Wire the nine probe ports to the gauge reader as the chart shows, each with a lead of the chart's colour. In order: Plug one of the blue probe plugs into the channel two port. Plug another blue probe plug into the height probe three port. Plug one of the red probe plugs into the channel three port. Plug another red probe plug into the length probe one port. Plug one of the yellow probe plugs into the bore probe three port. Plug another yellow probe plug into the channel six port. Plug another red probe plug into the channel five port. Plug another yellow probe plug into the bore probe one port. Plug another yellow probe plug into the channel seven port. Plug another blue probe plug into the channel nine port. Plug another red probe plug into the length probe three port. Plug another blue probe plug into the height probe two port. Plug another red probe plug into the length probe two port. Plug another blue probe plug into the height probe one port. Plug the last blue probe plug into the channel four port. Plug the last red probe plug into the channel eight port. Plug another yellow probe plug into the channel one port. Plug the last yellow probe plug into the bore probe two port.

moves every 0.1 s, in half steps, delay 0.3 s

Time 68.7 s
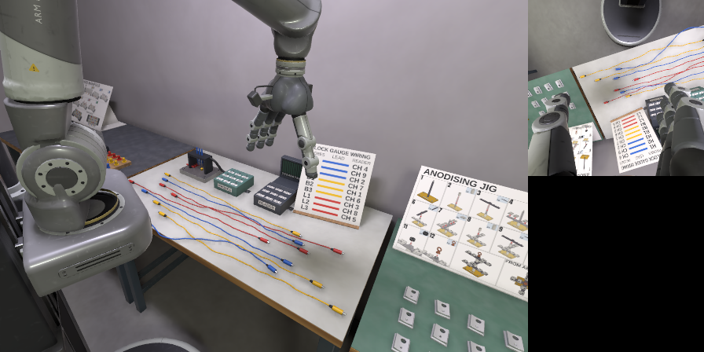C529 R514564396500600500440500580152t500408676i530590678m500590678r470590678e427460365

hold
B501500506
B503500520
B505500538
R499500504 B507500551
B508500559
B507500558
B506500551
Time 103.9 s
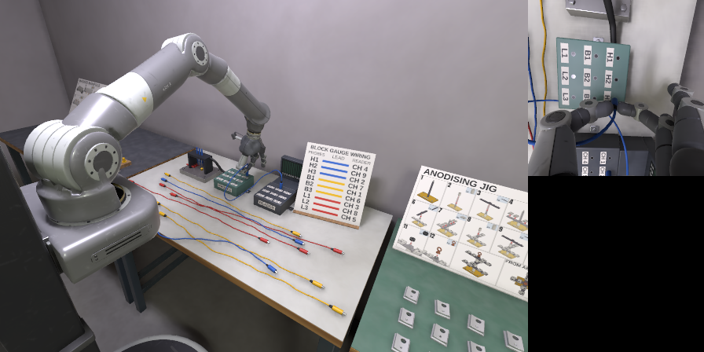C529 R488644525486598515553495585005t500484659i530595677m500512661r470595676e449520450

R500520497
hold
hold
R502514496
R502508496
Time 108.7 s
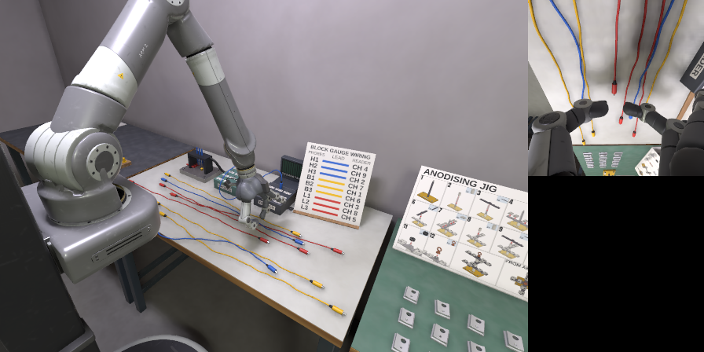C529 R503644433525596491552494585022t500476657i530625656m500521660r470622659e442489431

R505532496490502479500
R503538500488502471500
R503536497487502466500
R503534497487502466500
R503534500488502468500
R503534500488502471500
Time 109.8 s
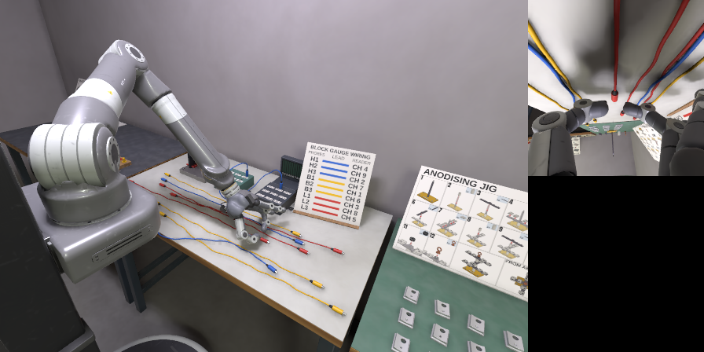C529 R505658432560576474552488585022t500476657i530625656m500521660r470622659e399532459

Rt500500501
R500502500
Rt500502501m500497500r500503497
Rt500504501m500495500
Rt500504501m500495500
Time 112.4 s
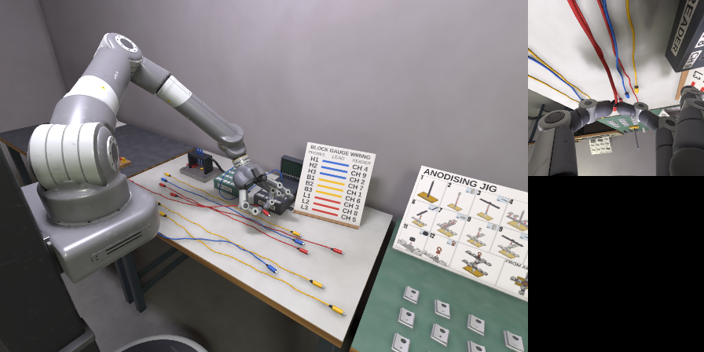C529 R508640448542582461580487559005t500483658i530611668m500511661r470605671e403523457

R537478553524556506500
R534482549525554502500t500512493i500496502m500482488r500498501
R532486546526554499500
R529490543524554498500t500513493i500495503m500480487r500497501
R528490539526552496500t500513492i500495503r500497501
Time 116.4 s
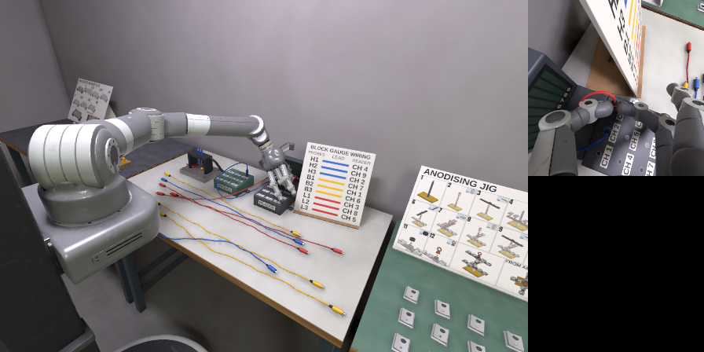C529 R535644494557579478473493404005t500483659i530593677m500511661r470593677e410574462

Rt500510494m500484490
Rt500511494i500501500m500482489
R500504500t500513493m500480488r500501500
Rt500514492m500478486
R500504500500500503500t500514491m500477485
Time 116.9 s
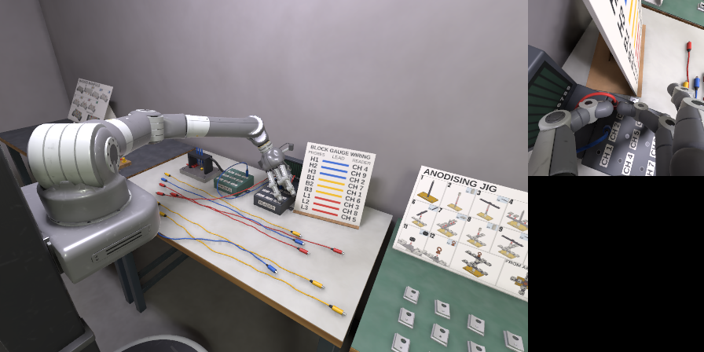C529 R534644494557579478473493404005t500483659i530594676m500511661r470594676e409575462

R499502498503502513500
R497498497508502525500
R497498497510502531500t500513492m500479486
R497498497513502531500t500512493i500499500m500481488r500499501
R497500497513502531500t500510494m500484490
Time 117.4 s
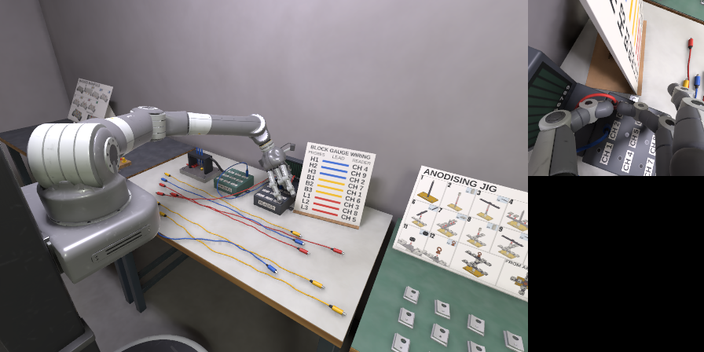C529 R534644494552583479472493404005t500483659i530595676m500511661r470595676e411572462

R497500497512502529500t500508496i500499500m500488493r500498501
R500500497513502528500t500509495m500486492r500499500
R502500499515500530500t500510494i500501500m500484490r500500499
R503500497515500530500t500512494m500482489
R504500499513500528500t500510494m500484490r500501500e562480486
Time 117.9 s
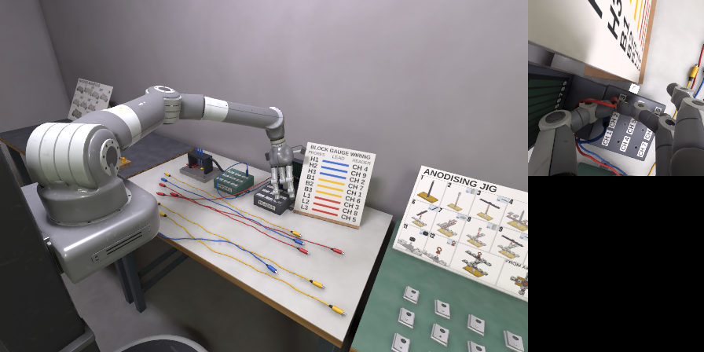C529 R533644494524597491472498404005t500483659i530593677m500511661r470593677e427555463

R503504500509500516500t500511493m500482489r500501500
R500506500502500506500t500513492m500480487
R497508500t500514491m500478486
R500510500t500515491m500477485
R502510499
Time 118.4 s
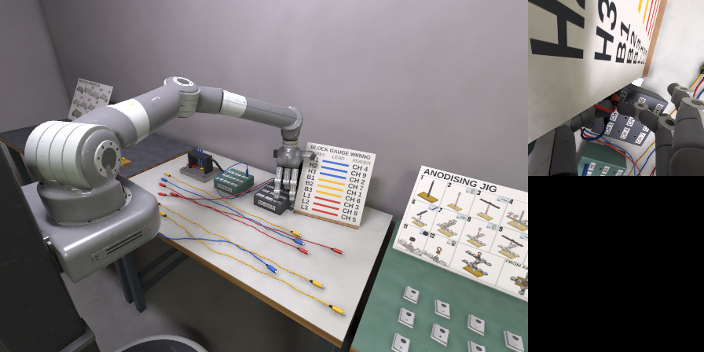C529 R533644494506600500473502404005t500483659i530594676m500511661r470594676e439550460

hold
hold
R500510497t500519487m500471479r500501500
R500510494t500520486m500469477
R499514496
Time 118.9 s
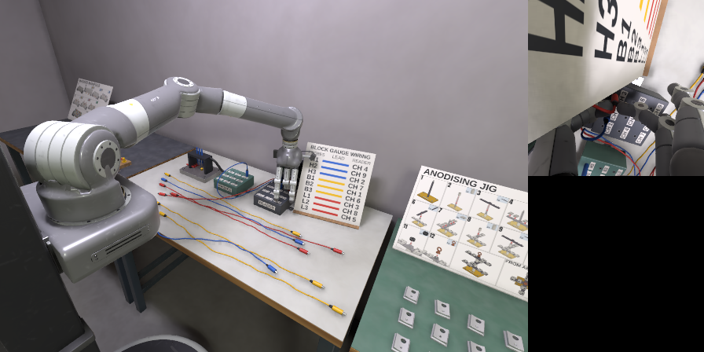C529 R533644494506600500473502404005t500483659i530594676m500511661r470594676e439550460

R500518497r500499500
R500520497
R500522497
R500520497
R500516497
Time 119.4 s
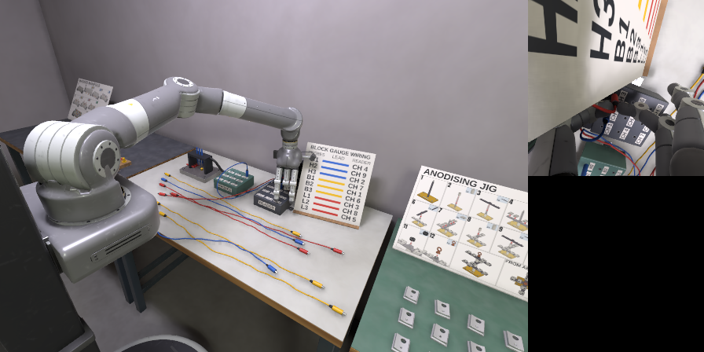C529 R533645493506600500473502404005t500484659i530594676m500511661r470594676e439550460

hold
hold
R500512497
R500506497
R500500497
R500496497
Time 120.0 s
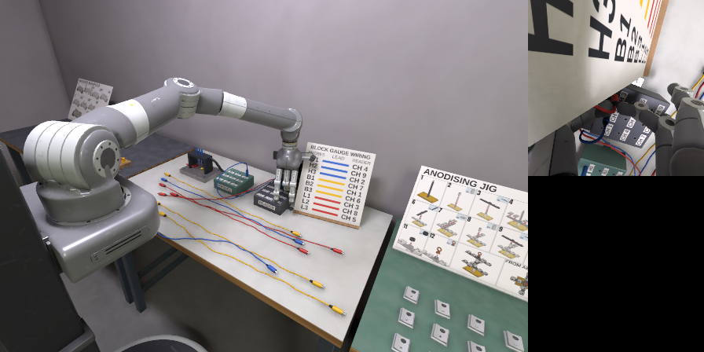C529 R533645494506600500473502404005t500483659i530594676m500511661r470594676e439551460

R500494497500500500500
hold
Rt500521486m500468476
hold
Rm500469476r500501500
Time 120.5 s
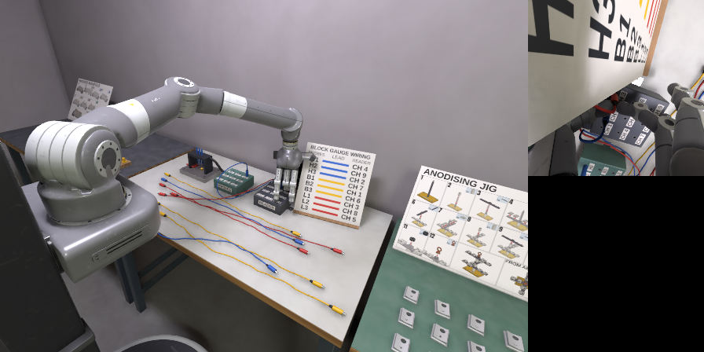C529 R533645493505600500473502404004t500483659i530594676m500510662r470594676e439550460

R502498499t500515490i500508496m500478483r500508496
R502500499t500503496i500519490m500496492r500520489
Rt500494499i500522486m500509497r500520488
Rt500492500i500520486m500512498r500516489
Rt500492500i500514489m500512501r500514489
R500498500t500496499m500506501
R500484500t500498499m500501501
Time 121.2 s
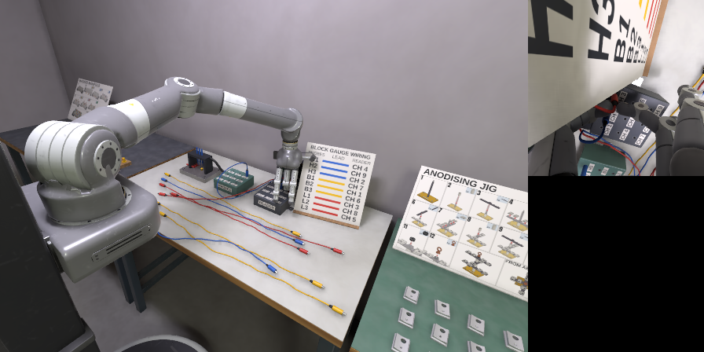C529 R533645493506600500473502404009t500481658i530614666m500514659r470613666e439550460

R498466504t500499499
R496456514507500499500m500499500
R495454525513500497500
R495456531517500496500
R495460531517500496500t500501501
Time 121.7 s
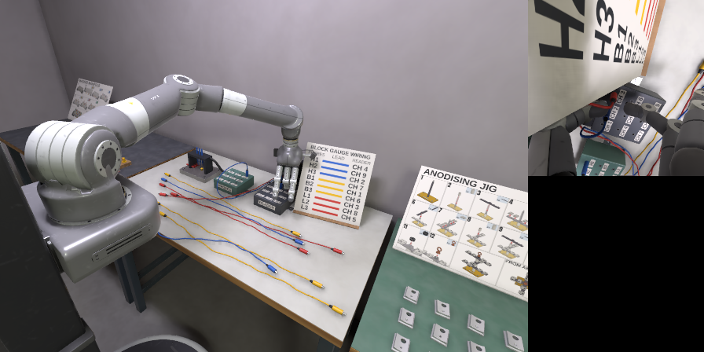C529 R533641493506600500473502404023t500476657i530624658m500522660r470625657e439548460

R497466524515500495500
R498470520510500497500
R498484510
R500494503
hold
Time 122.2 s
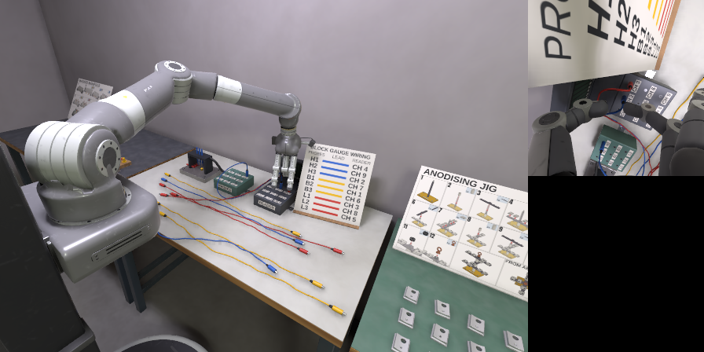C529 R532629502510598515473517405022t500476658i530624658m500522660r470625657e434538460

R502500499
R500498497
R496484498500490500500e496492498
R486468499499478498500
R461466497497460497500
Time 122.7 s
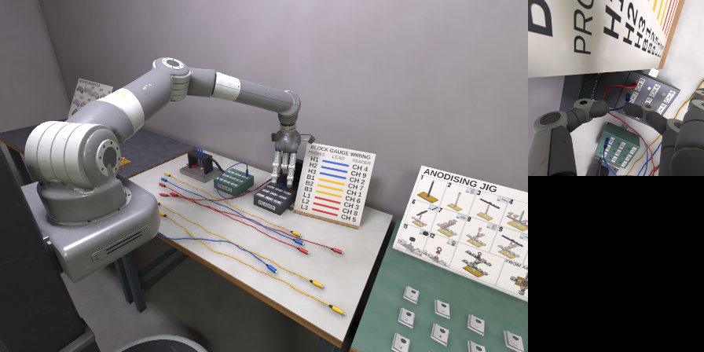C529 R532627502510598516473518405022t500476658i530624658m500522660r470625657e434537460

R434472496495442497500
R411480494493432495500
R397486493495426494500e432440485
R389488493495424494500e428440480
R386492493495424494500e431440475
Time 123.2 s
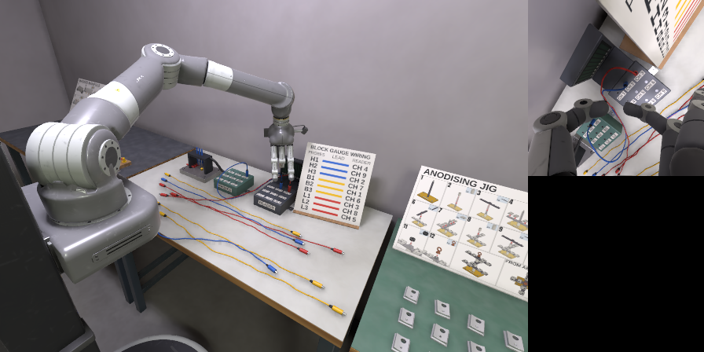C529 R521620502507598517509516402022t500476658i530624658m500522660r470625657e428528459

R383496492496424495500e434440469
R382498491498426494500
R380500492499426493500
R380502492500424494500
R380506492500424494500
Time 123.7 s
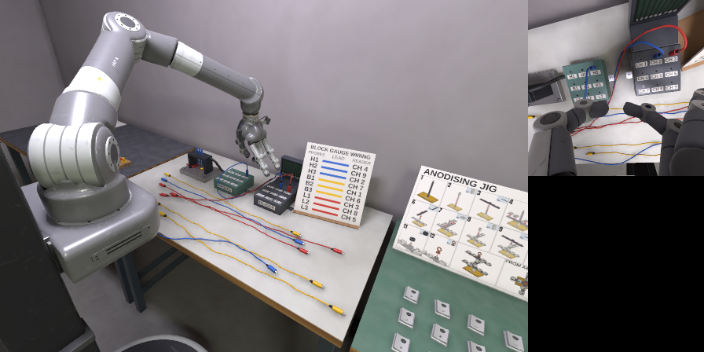C529 R489618500501599517574511433022t500476658i530624658m500522660r470625657e408511452

R380508492502424493500
R380510492503424495500e468460456
R381512494505426496500e475466461
R384516494506426498500e486470465
R386520493506426498500
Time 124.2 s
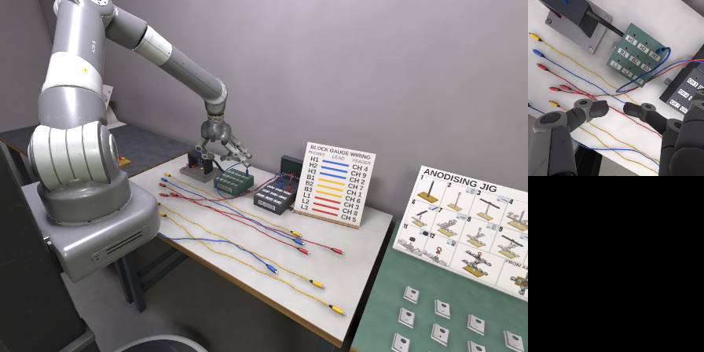C529 R452620498495598518600503507022t500476658i530624658m500522660r470625657e393493437

R390526491507426499500
R394530493506426500500
R404536495506426500500
R414546495507430502500e506512516
R439554497505442503500e510524531
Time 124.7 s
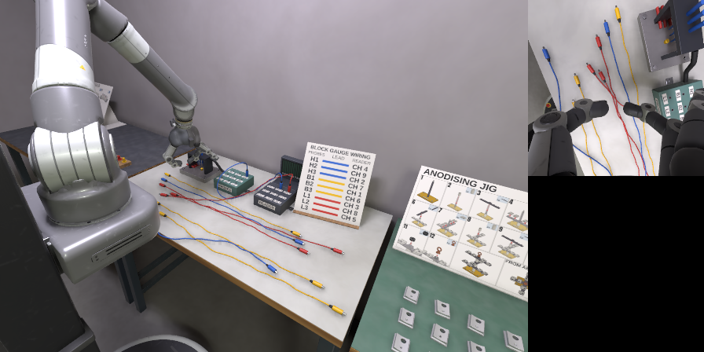C529 R421626496485597517570498572022t500476658i530624658m500522660r470625657e390487430

R467560499505454503500e520532538
R490554501503474503500
R503544500
R504524499
hold
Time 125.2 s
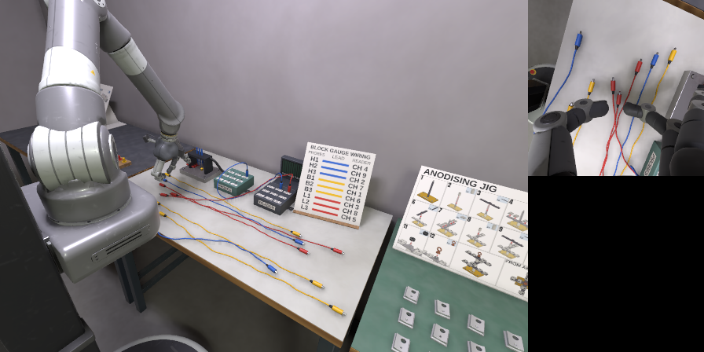C529 R406639495477597512528495596022t500476658i530624658m500522660r470625657e393492436

hold
hold
hold
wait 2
R497512500505500509500
R496526501508498519500
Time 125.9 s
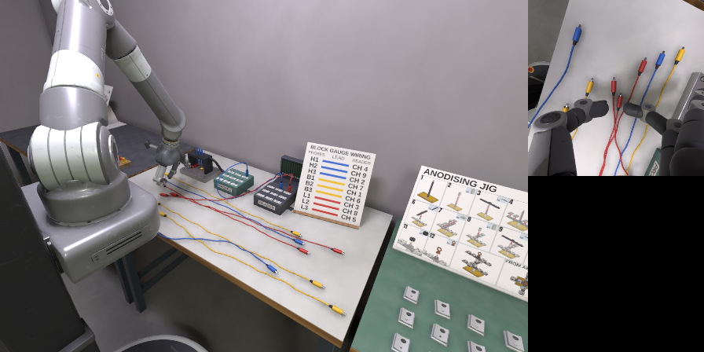C529 R407644495477597512527495596022t500476658i530624658m500522660r470625657e394495440

R498532501512496526500
R498530501515498530500
R496528498515498530500
R496528501515496530500
R497530503515496532500e574554531
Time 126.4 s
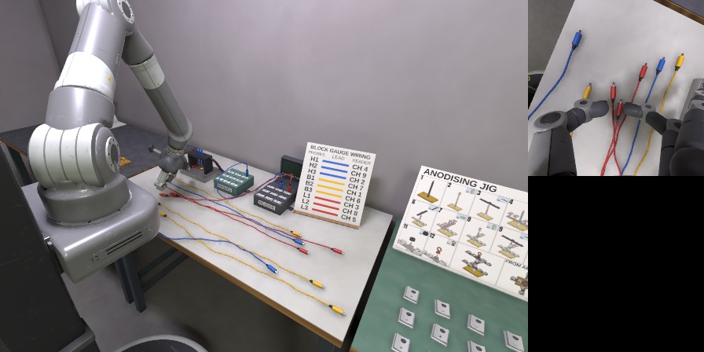C529 R405650496460590519527492596022t500476658i530624658m500522660r470625657e410499445

R500530503515496532500e574560528
R500530500513496528500e572558523
R500528500511498522500e562554518
R500528500
R500526500501500504500
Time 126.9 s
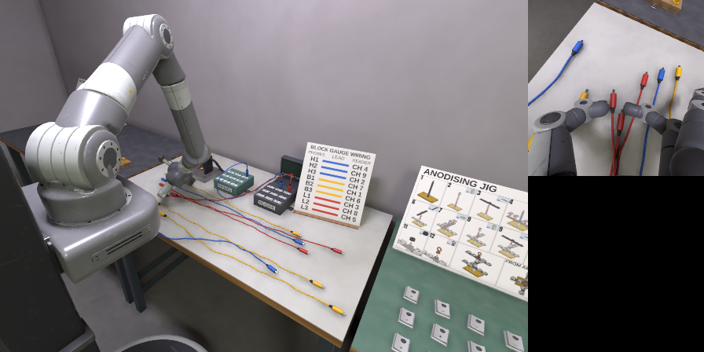C529 R404657496439575527526487596022t500476658i530624658m500522660r470625657e426510451

R499514498501500502500
R500504500
hold
hold
hold
